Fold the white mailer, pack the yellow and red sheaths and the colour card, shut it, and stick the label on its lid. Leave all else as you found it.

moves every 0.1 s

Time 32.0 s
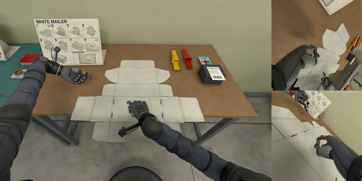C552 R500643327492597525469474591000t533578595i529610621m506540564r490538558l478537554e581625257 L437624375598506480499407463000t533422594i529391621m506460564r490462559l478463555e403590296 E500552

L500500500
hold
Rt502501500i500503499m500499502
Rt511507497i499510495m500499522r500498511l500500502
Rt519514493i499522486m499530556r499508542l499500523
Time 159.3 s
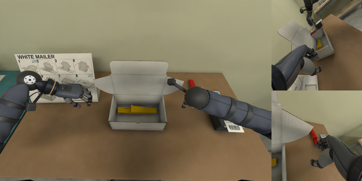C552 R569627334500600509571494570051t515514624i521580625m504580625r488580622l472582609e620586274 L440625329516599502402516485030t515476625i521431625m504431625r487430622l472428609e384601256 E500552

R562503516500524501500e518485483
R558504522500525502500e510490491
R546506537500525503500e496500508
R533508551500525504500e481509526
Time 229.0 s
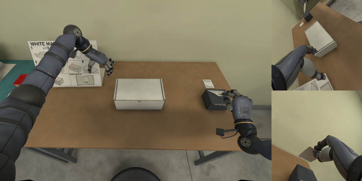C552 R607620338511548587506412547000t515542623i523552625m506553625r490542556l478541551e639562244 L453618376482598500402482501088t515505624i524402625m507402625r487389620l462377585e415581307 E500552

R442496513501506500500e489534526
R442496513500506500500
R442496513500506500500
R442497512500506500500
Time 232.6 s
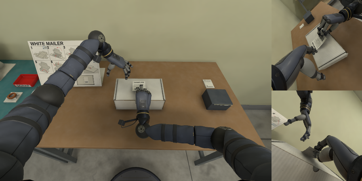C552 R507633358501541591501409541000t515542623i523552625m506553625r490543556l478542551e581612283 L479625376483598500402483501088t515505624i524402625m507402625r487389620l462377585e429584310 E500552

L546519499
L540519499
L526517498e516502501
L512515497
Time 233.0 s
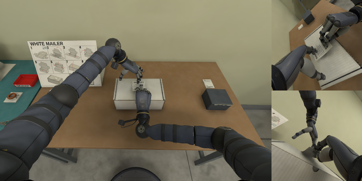C552 R507633358501541591501409541000t514542623i524552625m506553625r490543556l478542551e581612283 L494633375482598500402482501088t515505624i524402625m507402625r487389620l462377585e439585311 E500552

L504514498
L503514498
L503508499
hold
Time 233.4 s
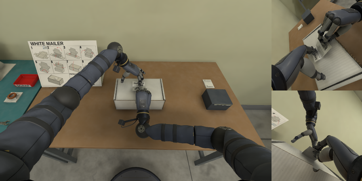C552 R507633358501541591501409541000t514541624i524552625m506553624r490543556l478542551e581612284 L495636375483599500401483501086t515505624i524402625m507405624r487389620l462377585e441587311 E500552

hold
hold
Rt500506498i499497499m500497499 L499505499
Rt501500500i500499500m500499500
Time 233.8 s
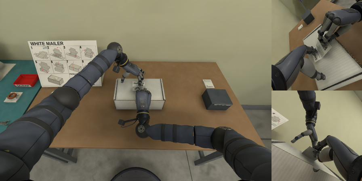C552 R507633358501541591501409541000t514541624i524552626m506553625r490543556l478542551e581612284 L495636375484599501401484501086t515505624i524402626m507406624r487389620l462377585e441587311 E500552

Rt500498500i500502500m500502500
Rt500497500i500503500m500503500
R500501500t500497500i500504500m500505500 Lm500496501
Rt500493500i500509500m500507500r500499502l500499501 L499505500
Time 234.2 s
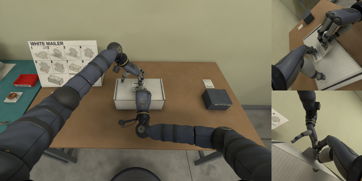C552 R507633358501541591501409541002t514538624i524555626m506556625r490543556l478542551e581612284 L495636375484599501401484501086t515505624i523402626m507406624r487389620l462377585e441587311 E500552

Rt501491500m500506500r500500504l500499504
Rt501491500r500499503l500499503
Rt501493500r500498506l501499505
Rm500501500r500498505
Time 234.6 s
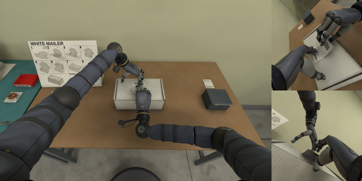C552 R507633358501541591501409541019t515528624i524562625m506562625r490541561l478540556e581612284 L495636375484599501401484501086t515505624i524402626m507406624r487389620l462377585e441587311 E500552

Rr500500504l500500503
Rt501499501r500500502l500500502
Rt501500501r500500502
Rt501501501l501499502
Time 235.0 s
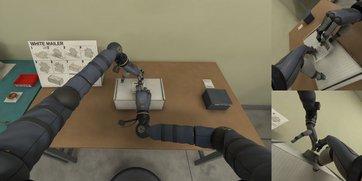C552 R507633358501541591501409541021t515526624i524562625m506562625r490541565l478540558e581612284 L495636375484599501401484501086t515505624i524402626m507406624r487389620l462377585e441587311 E500552

Rt501502500
Rt501503500
hold
R500500502t501503500
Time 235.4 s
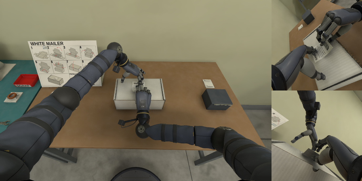C552 R507633358501541591501409541018t515529625i524562625m506562625r490540566l479539560e581612284 L495636375484599501401484501086t515505624i524402626m507406624r487389620l462377585e441587311 E500552

hold
Rt501502500
R500501501
hold
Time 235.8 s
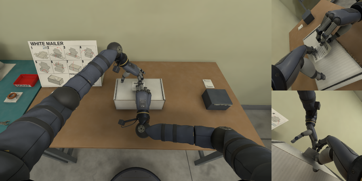C552 R507633358501541591501409541016t515531625i524562625m506562625r490540566l479539560e581612284 L495636375484599501401484501086t515505624i524402626m507406624r487389620l462377585e441587311 E500552

R500501499
R500499490
R501497481t501500500
R504495473498499500500 Lm500497501
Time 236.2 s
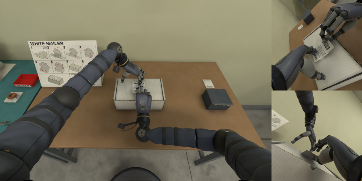C552 R507632352501541591501409541016t516531625i524562625m506562625r490540566l479539560e583613282 L496636375484599501401484501086t515505624i524402626m507406624r487389620l462377585e441587311 E500552

R510494473494496499500t499500500
R523495490486491498500e543479497
R536495510479487498500e557462503
R539498521483490499500e550462501
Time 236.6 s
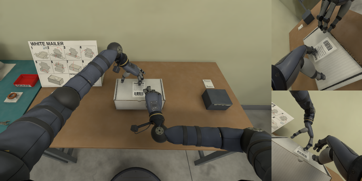C552 R519630349490560579491420560016t515531625i524562625m506562625r490540566l479539560e600605280 L496636375484599501401484501086t515505624i524402626m507406624r487389620l462377585e441587311 E500552

R535503522491494500500e533472498
R526508520
R517513515 L498505497
R509516508 L498504485
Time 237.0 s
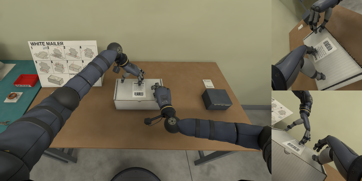C552 R528634356487564576489423563016t515531625i524562625m506562625r490540566l479539560e610597278 L496636375484599501401484501086t515505624i524402626m506406625r487389620l462377585e441587310 E500552

R503516503 L499503471
R500510500 L499503464
L497503464m501498500
Rt500495501 L491503470
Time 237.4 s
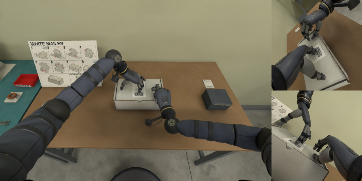C552 R529638357487564576490423563011t515536624i524562625m506562625r490540566l479539560e609599278 L495637360483599501401483501087t515505624i524402625m506403625r487389620l462377585e431596304 E500552

Rt500493501 L486502479
Rt500492501 L485502499
Rt500491502 L488502519
Rt500491502 L493501531
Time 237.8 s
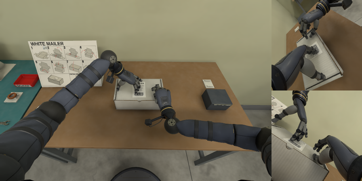C551 R529638357487564576490423563012t515535623i524562625m506562625r490540566l479539560e609599278 L490637362483599500401483501088t515505624i524402625m508402624r487389620l462377585e427597303 E500552

Rt500490502 L498502535
Rt500490502 L502502535
Rt500489502 L506503531
Rt500489502 L517503520
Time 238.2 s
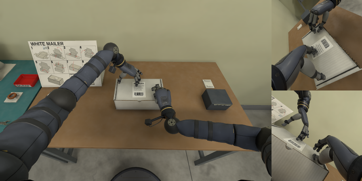C552 R529638357487564576490423563013t515534623i524562625m506562625r490540566l479539560e609599278 L492637375484599500401484501086t515505624i524402625m508406624r487389620l462377585e438588310 E500552

Rt500488502 L527503506
L525503491
Rt500487503 L517503479
L508503470
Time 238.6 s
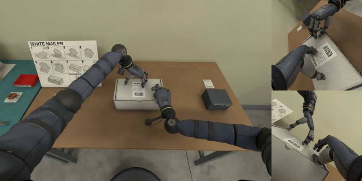C552 R529638357487564576490423563013t516534624i524562625m506562625r490540566l479539560e609598278 L501636370483599500401483501086t515505624i524402626m506405624r487389620l462377585e442589309 E500552

Rt499486503 L501503466
R499504499 L499503465e476517486
Rt500486502 L499502467e479514487
Rt500485502 L499502480
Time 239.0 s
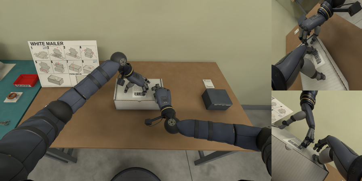C552 R529637357487564576490423563014t515533624i524562625m506562625r490540566l479539560e609598278 L501637355483599501401483501087t515505624i524402625m507403625r487389620l462377585e433597303 E500552

L500501493
L500501499
Rt500484502
R500502499 L499498500
R501490498t500484502 L495480500
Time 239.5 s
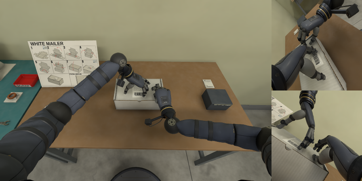C552 R529637357487564576490423563015t515532624i524562625m506562625r490540566l479539560e609598278 L501637355483599500401483501087t515505624i524402625m507403625r487389620l462377585e432598302 E500552

R504476498e510487502 L488462501
R511470499e516481500 L475461502
R517470499t500508499e519480496 L462469503
R522474500t500512499e521479492 L456475504
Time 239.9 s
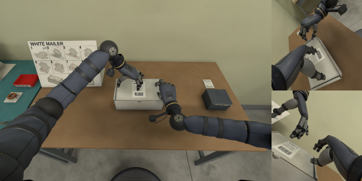C552 R534626356488564576490423563029t515518626i524562625m506562625r490540566l479539560e615591277 L490621355483598500402483501088t515505624i524402625m507403625r487389620l462377585e424593304 E500552

R526476501t500512499 L454478504
R528477501t500507499 L454479504
R525480500 L458480503
R515487500 L474487502
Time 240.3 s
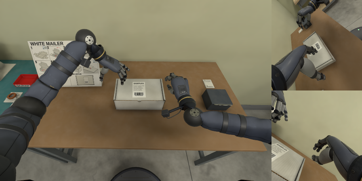C552 R545616356488564575490423564017t515531625i524562625m506562625r490540566l479539560e625582271 L471612357483599500401483501088t515505624i524402625m507403625r487389620l462377585e412588302 E500552

hold
hold
hold
hold
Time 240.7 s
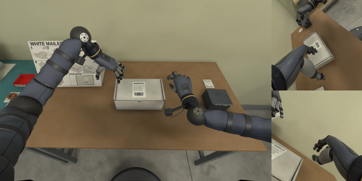C552 R546615356487564576490423563016t515531625i524562625m506562625r490540566l479539560e625581270 L468611358483598500402483501088t515505624i524402625m507403625r487389620l462377585e411587302 E500552

L500500499
R500500499
R500500498 L500500499
L500501499
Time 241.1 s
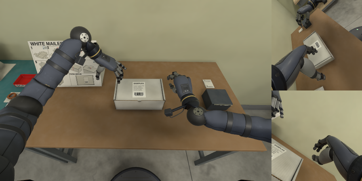C552 R546615356488564576490423563016t515531625i524562625m506562625r490540566l479539560e626581270 L469611357483598500402483501088t515505624i524402625m507403625r487389620l462377585e411588302 E500552

hold
hold
hold
R507496494t500492500i499509500m500509501 L491497495
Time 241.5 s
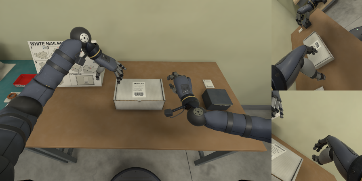C552 R547615355487564576490423563016t515531625i524562625m506562625r490540566l479539560e626581270 L468611357483598500402483501088t515505624i524402625m507403625r487389620l462377585e411588301 E500552

R514492489t500483500i499517500m500517501 L483494490
R515490486t500479500i500520500m500520500 L479492488
R515490485i500515500m500515500 L479492488
R516491486 L480493488
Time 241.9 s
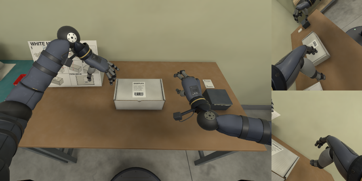C552 R554610349488564576490423563057t515511625i524583626m506583625r490540566l479539560e631575263 L459608352483598500402483501087t515505624i524402625m507403625r487389620l462377585e404588298 E500552

R516492487 L480494489
R516491487 L480494489
R515491487 L480493489
R515491487 L480493488
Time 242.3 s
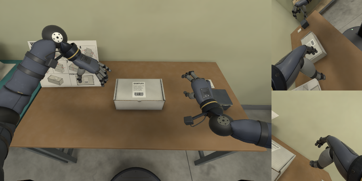C552 R560606343488564576490423563060t515509625i524585626m506585626r490540566l479539560e635568255 L450605347483598500402483501087t515505624i524402625m507403625r487389620l462377585e397587293 E500552

R515492488 L481494489
R509495492 L488496494
hold
hold
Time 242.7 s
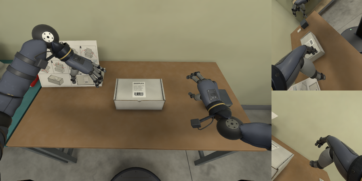C552 R564605340488564576490423563060t515509625i524585626m506585626r490540566l479539560e638564251 L446603345483598500402483501087t515505624i524402625m507403625r487389620l462377585e393586290 E500552

hold
hold
L500500499
hold
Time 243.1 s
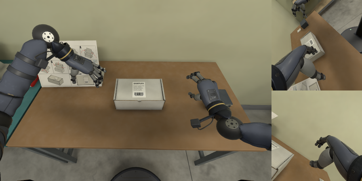C552 R564605340488564576490423563060t515509625i524585626m506585626r490540566l479539560e637564250 L446603345483598500402483501087t515505624i524402625m507403625r487389620l462377585e393586290 E500552

hold
hold
hold
hold
